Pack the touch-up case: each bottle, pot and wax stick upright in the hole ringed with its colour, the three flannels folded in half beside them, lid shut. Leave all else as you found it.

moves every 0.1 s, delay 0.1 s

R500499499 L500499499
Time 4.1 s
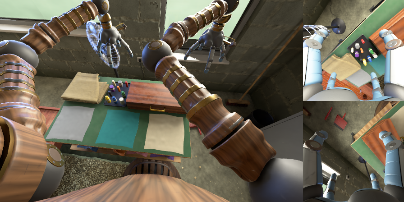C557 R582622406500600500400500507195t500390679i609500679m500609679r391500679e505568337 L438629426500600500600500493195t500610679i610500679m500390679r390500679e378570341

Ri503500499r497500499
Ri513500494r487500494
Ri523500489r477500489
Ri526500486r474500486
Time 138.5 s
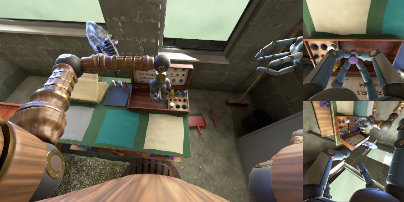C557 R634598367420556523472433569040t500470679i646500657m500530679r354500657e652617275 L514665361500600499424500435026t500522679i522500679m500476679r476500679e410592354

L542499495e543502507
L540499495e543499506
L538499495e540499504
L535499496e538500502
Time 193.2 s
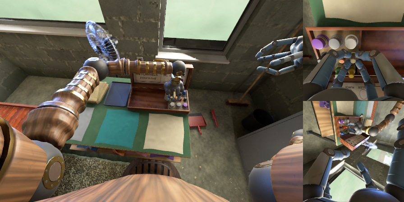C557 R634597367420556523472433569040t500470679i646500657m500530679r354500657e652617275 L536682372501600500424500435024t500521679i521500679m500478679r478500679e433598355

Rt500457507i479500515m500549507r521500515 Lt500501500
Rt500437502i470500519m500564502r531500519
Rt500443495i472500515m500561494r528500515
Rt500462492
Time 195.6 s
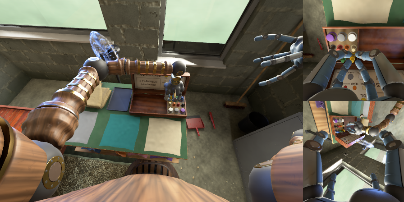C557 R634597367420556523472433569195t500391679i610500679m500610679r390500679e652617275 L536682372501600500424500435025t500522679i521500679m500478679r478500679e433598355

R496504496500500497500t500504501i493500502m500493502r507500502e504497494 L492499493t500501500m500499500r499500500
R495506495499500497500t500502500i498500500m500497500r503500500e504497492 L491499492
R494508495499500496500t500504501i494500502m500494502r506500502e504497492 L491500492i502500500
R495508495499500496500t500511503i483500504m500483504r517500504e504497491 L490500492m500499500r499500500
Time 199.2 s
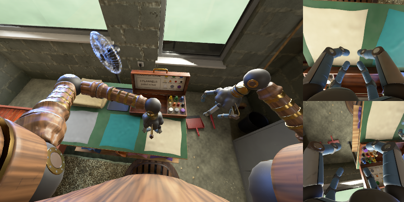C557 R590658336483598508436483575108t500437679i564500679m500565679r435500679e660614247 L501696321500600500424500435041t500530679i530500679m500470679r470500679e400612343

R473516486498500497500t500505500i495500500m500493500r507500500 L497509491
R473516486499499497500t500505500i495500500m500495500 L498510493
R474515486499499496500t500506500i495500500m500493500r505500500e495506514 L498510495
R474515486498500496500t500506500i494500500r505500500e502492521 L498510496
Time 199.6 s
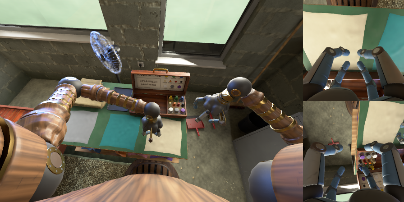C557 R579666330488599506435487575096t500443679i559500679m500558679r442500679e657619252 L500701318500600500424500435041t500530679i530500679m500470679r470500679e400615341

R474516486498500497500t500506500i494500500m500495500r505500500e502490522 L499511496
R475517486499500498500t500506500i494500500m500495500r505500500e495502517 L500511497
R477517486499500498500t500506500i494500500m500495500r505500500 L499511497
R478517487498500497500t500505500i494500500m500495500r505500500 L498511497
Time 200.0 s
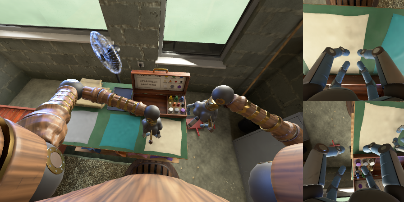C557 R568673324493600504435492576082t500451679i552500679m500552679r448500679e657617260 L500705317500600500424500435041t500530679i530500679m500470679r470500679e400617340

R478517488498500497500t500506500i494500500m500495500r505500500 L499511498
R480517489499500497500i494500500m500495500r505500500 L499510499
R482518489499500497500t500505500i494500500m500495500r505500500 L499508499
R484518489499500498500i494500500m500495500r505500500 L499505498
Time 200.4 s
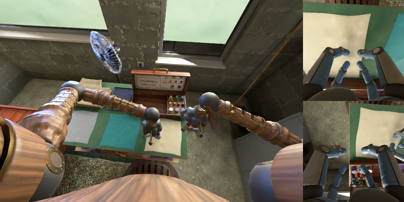C557 R560682319498600501435497576070t500457679i545500679m500547679r453500679e651623267 L500710316500600500424500435041t500530679i530500679m500470679r470500679e400619339

R485519490499500498500t500505500i494500500m500495500r505500500
R486519491i495500500m500495500r505500500
R488520492t500504500i495500500m500495500r505500500
R489521492m500495500r505500500
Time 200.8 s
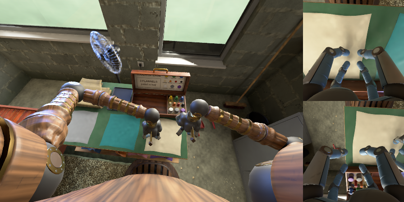C557 R554690315500600500435500576059t500462679i539500679m500541679r459500679e647628270 L500711316500600500424500435041t500530679i530500679m500470679r470500679e401620338

R490521492t500504500i496500500m500495500r505500500
R491521493t500501499i498500499m500497499r503500499
R492521493t500506498i491500497m500492497r508500497
R493520494t500502500i497500500m500498500r502500500
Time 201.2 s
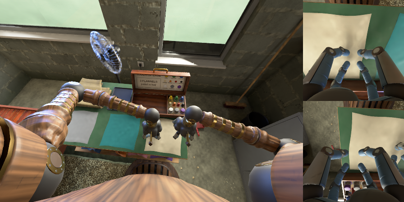C557 R550700312500600500435500576050t500466679i535500679m500536678r464500678e644632269 L500711316500600500424500435041t500530679i530500679m500470679r470500679e401620338

R493519495t500501500i497500500m500498500r502500500
R494518495t500508497i489500495m500489496r511500496
R495516495t500501501i499500501m500498501r503500501
R496509496t500505498i493500497m500494497r506500497
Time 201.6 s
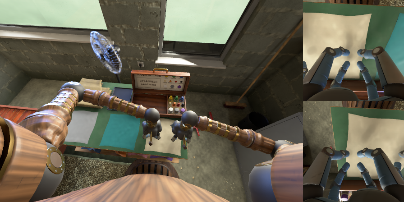C557 R547709310500600500435500576037t500472677i526500676m500528676r472500676e642635269 L500711316500600500424500435041t500530679i530500679m500470679r470500679e401620338

Rt500497502i505500503m500504503r496500503
Ri504500502
hold
hold
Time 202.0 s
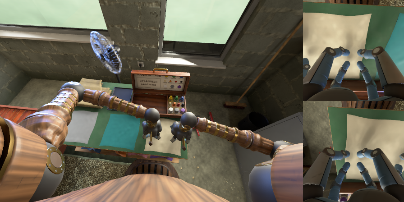C557 R547711310500600500435500576041t500470679i530500679m500530679r470500679e642636268 L500711316500600500424500435041t500530679i530500679m500470679r470500679e401620338

Ri501500500
R498500500
R498500501
hold
R499499499
hold
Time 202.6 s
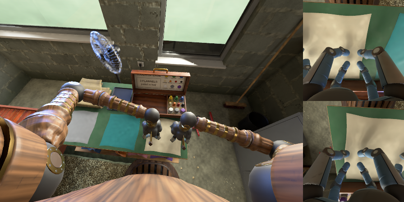C557 R546711310500600500435500576041t500470679i531500679m500531679r469500679e641636269 L500711316500600500424500435041t500530679i530500679m500470679r470500679e401620338

hold
R499500499
R499501499 L499500500
R499502499 L499501500
L499501499
R499501499
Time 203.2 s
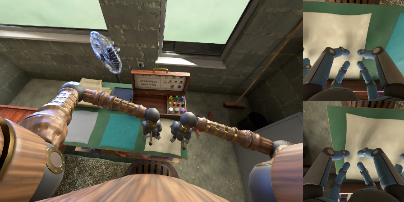C557 R546711310500600500435500576041t500470679i531500679m500531679r469500679e641636268 L500711316500600500424500435041t500530679i530500679m500470679r470500679e401620338

R499501499 L499501499
R499501500 L499502499
R499501500
R499502499 L499501499
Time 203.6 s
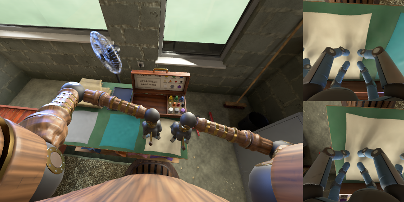C557 R546712310500600500435500576041t500470679i531500679m500531679r469500679e641636268 L500712316500600500424500435041t500530679i530500679m500470679r470500679e401621338

L499502499
R499501499 L500502500
R499501499 L500502500
hold
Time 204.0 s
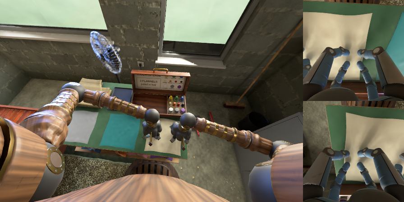C557 R546713310500600500435500576041t500470679i531500679m500531679r469500679e641636268 L500713316500600500424500435041t500530679i530500679m500470679r470500679e401621338

L499501499
hold
hold
hold
R499501500
Lt500500501r500501500
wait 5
R499501499t500505500i495500500m500495500r504500500 Lt500494500i495500500m500505500r505500500
hold
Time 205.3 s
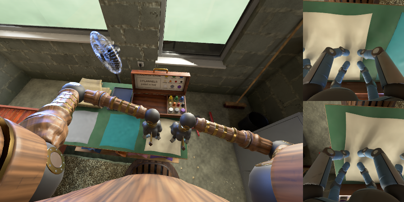C557 R546713310500600500435500576041t500470679i531500679m500531679r470500679e641636269 L500713316500600500424500435040t500530679i530500679m500470679r470500679e401621338

Rt500505500m500495500r505500500 L500502500t500499500i495500500m500506500r505500500
R499501499t500505500i495500500m500494500r505500500 L500502500i495500500m500506500r505500500
Rt500505500i495500500m500495500r505500500 L500501500i495500500m500506500r505500500
Rt500505500i494500500m500494500r505500500 Li495500500m500506500r506500500
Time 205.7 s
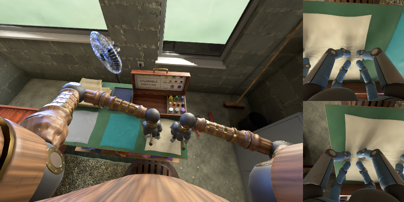C557 R546713310500600500435500576030t500475679i527500679m500526679r473500679e641636269 L501713316500600500424500435033t500528679i525500679m500475679r475500679e401621338

R499501499t500505500i494500500m500494500r505500500 Li495500500m500507500r506500500
Rt500505500i494500500m500494500r506500500 Li495500500m500507499r506500500
Rt500505500i493500499m500493499r506500500 Li495500500m500502499r506500500
Rt500505500i493500499m500498499r506500500 Li494500500r506500500
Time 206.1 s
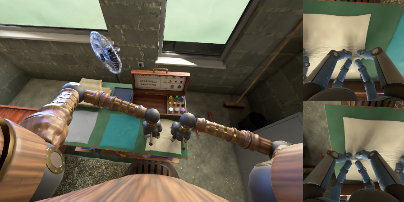C557 R546713310499600500435499576020t500482679i521500680m500521680r478500679e641636268 L501713317501600500424501435029t500528679i519500679m500480680r481500680e401621338

R500501499t500505500i493500499r506500500 Li494500500r507500499
Rt500506500i493500499r507500499 Li494500499r507500499
Rt500506500i492499499r507500499 Lt500501500i494500499r507500499
Rt500507499i497499498r508500498 Li493500499r503500499
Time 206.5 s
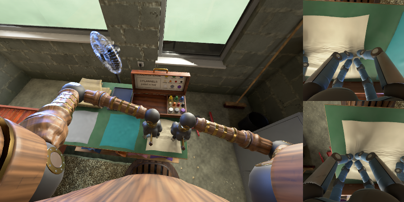C557 R546713310499600500435499576013t500487680i517501681m500519679r484500680e641636269 L501713316501600500424501435028t500528679i514500680m501480679r487500680e401621338

Rt500502499r508500499 Lr501500499
Rt500504498i493498497m500497499r505499498 Li493500501
R499501499t500513493i481498491m500484492r517499490 Li493500501
Rt500521487i469498481m500473483r529499479 Lt500499500i493500500m500502499r503500499
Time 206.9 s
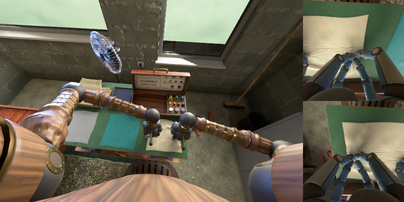C557 R546713310500600500435500576011t500489680i516502680m500519679r487501681e641636269 L501713316500600500424501435030t500529679i508500680m500479680r488500680e401621338

Rt500527482i463498473m500466476r536498472 Lt500490496i486500489m500515492r516500491
L498501500t500481491i475500478m500527484r528500482
Rt500524483m502469479r531498476 Lt500477487i466500469m499535477r535499474
Li463500472m499528480
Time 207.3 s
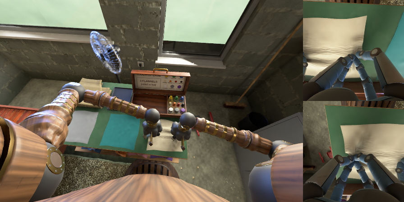C557 R546713310500600500435500576001t500494678i511501679m497514677r492503677e641637269 L501713316501600500424501435013t500519675i505500680m501487676r492501678e401621338

Rm503470479 L499501499t500490494i462497474m499524483
hold
R499501500 L500501499i462497473
R498501500 Li462497472r533497475
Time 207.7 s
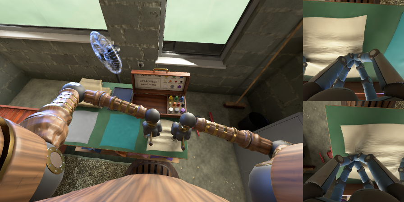C557 R546713310500600500435500576001t500493678i511501679m498515677r492503677e641636269 L501713316500600500424500435003t500514673i505503681m500491674r492503678e401621338

L500501499i461497472
R498501499 L501501499
R499500499 L499500499t500509506i497497499m500494505r501497501
Lt500506506i496497499m501496505r505497502
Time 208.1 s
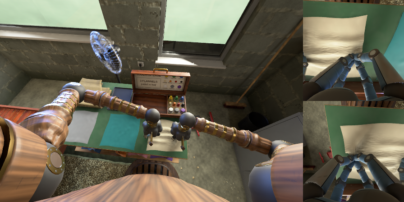C557 R546713310500600500435500576002t500493678i511501679m498515677r492503677e641637269 L501713316500600500424500435003t500514673i505503681m499492674r492503678e402621338

Lm501498504r506497501
Lt500499502m501503501r508498499
Lt500495501m500506500
R499500500 Lt500495500m499507499
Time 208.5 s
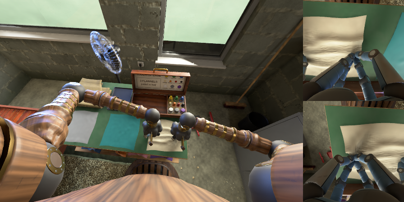C557 R546713310500600500435500576001t500493678i511501679m498515677r492503677e641637269 L501712316500600500424500435014t500520679i509502683m501487680r493502682e401621338

Lt500494499i494498497m499509500
Lt500493499m499510499
Lt500493499m500511497
Lt500492499m500510497
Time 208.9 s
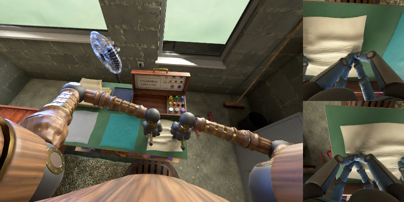C557 R546712310500600500435500576001t500493678i511501679m498515677r492503677e641637269 L501712316500600500424500435008t500516680i509502683m500489683r493502683e401621338

Lt500491498r505498498
Lt500490497
L499501500t500497496i504498496m500497493r491498497
L499499500t500499497i505499497m500493493r490497496
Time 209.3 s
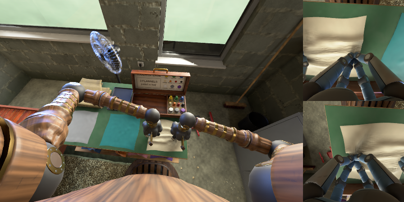C557 R546712310500600500435500576001t500493678i511501679m498515677r492503677e641637269 L501712316500600500424501435004t500514682i510501684m500490684r491502683e401621338

L499497500t500497497i501499496m500495491r491498493
L499495499t500503499i506500498m500494497r493500497
L503496498t500510500i510500499m500491502r492501500
L509498496t500516500i515500499m500487503r488501502
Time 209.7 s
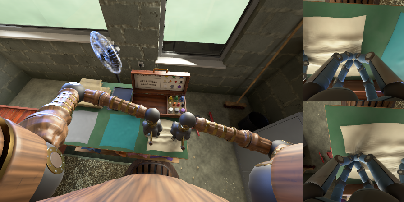C557 R546712310500600500435500576001t500493678i511501679m498515677r492503677e641637269 L501711316500600500424500435009t500513679i513500679m500485676r484499677e401620338

L509500495t500516500i517500500m500485502r486500501
L504502497t500511500m500489501r489500501
L500502499500500500500
hold
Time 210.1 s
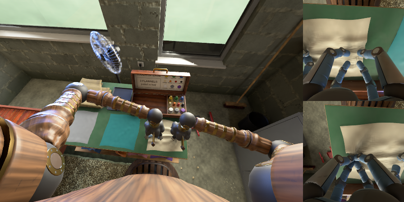C557 R546712310500600500435500576001t500493678i511501679m498515677r492503677e641637269 L504711315500600500424500435041t500531679i530500678m500470679r470500678e404622339

hold
hold
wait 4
L499501499
L499505499
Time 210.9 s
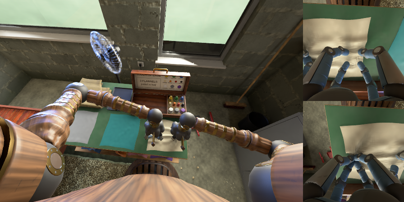C557 R546712310500600500435500576001t500493678i511501679m498515677r492503677e641637269 L504711315500600500424500435046t500533679i532500679m500467679r468500679e404622339

L500505499
hold
L499501499
hold
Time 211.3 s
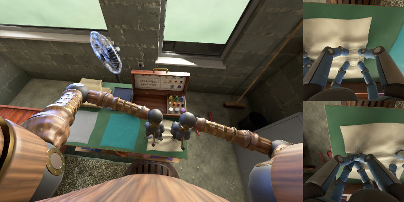C557 R546712310500600500435500576001t500493678i511501679m498515677r492503677e641637269 L504713315500600500424500435046t500533679i532500679m500467679r468500679e405623338

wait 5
L499501500t500499500m500501500r501500500
Lt500497499i496500499m500504499r504500499
L500500499t500492496i489500495m500512495r511500495
L501500498t500485493i478500490m500522490r522500490
L502500498t500479489i471500483m500530483r530500483
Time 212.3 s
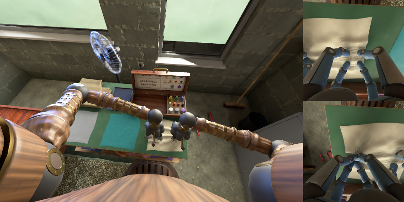C557 R546712310500600500435500576001t500493678i511501679m498515677r492503677e641637269 L504713315500600500424500435033t500527677i526500676m500474676r474500676e405623338

L501500499t500483491i476500486m500524485
L501500499t500489495i485500492m500515491r515500491
L501500499m500512493r512499493
L501500499
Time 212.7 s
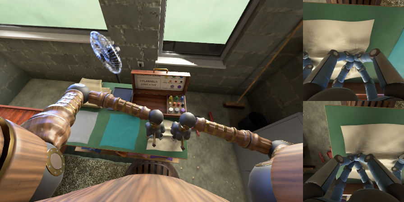C557 R546712310500600500435500576001t500493678i511501679m498515677r492503677e641637269 L505713315500600500424500435003t500513671i509501668m500490669r491501669e406624338

L501500499t500492496i487499493m500514492r513499493
L501501499t500491495i487499492r514499492
L501501499i486499492m500515491
L501501498t500490494i486499491m500516490r515499490
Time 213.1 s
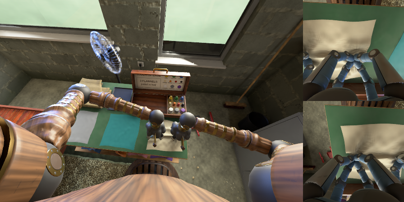C557 R546712310500600500435500576001t500493678i511501679m498515677r492503677e641637269 L506714315500600500424500435003t500513672i509501670m500490670r491501670e407624338

L501501498i485499491
L501501499t500489494
L501500499m500516489r516498490
L501500498i485499490
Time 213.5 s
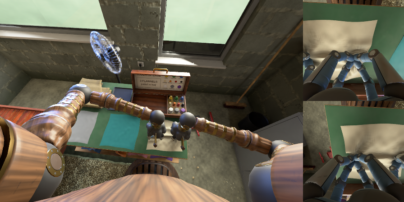C557 R546712310500600500435500576001t500493678i511501679m498515677r492503677e641637269 L507714314500600500424500435003t500513672i509501670m500490671r491502670e407624338

L501501498t500489493i484499489m500517488
Lt500488493m500518488r517499489
L499501499
L499502500
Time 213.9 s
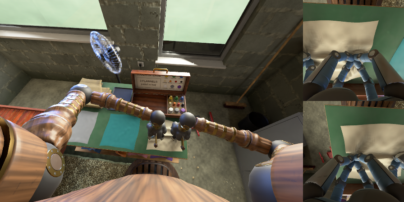C557 R546712310500600500435500576001t500493678i511501679m498515677r492503677e641637269 L508714314500600500424500435003t500513673i509501671m500490671r491501671e408625338

Li483499489r517499488
hold
Lt500488492
Lm500519487
hold
R499499499 L499499499
R499496500 L498496500
R499493501 L498493501
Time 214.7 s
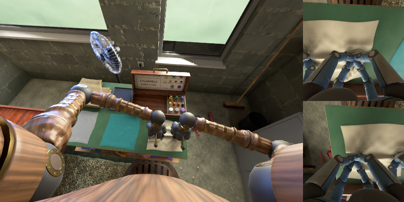C557 R546712310500600500435500576001t500493678i511501679m498515677r492503678e641637269 L508714314500600500424500435003t500513673i509501671m500490672r492501671e408625338

R499491501 L498491501
R499490501 L498489500
R500488502 L498488500
R500490502 L498491501t500506506i508499508m500492507r492499508
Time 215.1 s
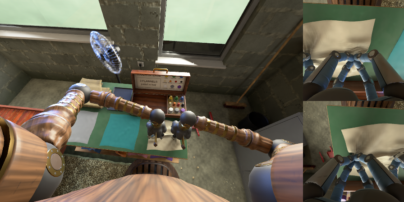C557 R546709311500600500435500576001t500493678i511501679m498514677r492503677e641636270 L507711315500600500424500435003t500513673i509501671m500490672r491501671e407623339

L499496501
Lt500503504i506499506m500494506r494499506
Lt500497501i499500502m500500502r501499502
Lt500495500i496500501m500503501r504499501
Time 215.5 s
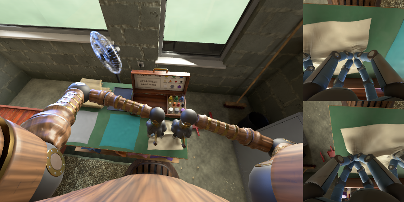C557 R546706312500600500435500576001t500493678i511501679m498514677r492503677e641636270 L507708315500600500424500435015t500518679i515500678m500483678r485501678e407622339

Lt500495500m500505500r505500500
Lt500495500i495500500m500505500r506500500
Lt500495500i494500500m500506500r506500500
Lt500505499i505500499m500496499r494500499
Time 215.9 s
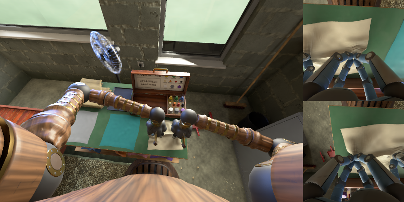C557 R546706312500600500435500576001t500493678i511501679m498514677r492503677e641636270 L507708315500600500424500435007t500513679i512500680m500486679r488500680e407623339

Lt500510499i513500500m500490499r488500498
Lt500515499i517500498m500482500r479500501
Lt500518500i520500500m500481500r480500500
Lt500519500i519500500m500481500r481500500
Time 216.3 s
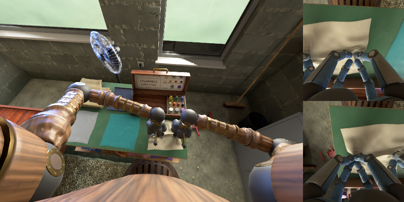C557 R546706312500600500435500576001t500493678i511501679m498514677r492503677e641636270 L507708315500600500424500435023t500521679i521500679m500479679r479500679e407623339

Lt500515500i516500500m500485499r486500499
Lm500490500
hold
hold
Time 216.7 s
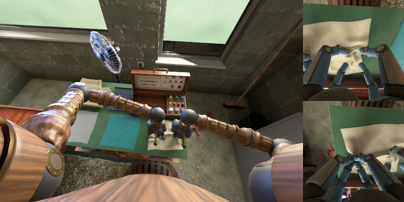C557 R546706312500600500435500576001t500493678i511501679m498514677r492503677e641636270 L507708315500600500424500435062t500541679i540500679m500460678r460500679e407623339

hold
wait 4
L499501497
L500503495
L501504494
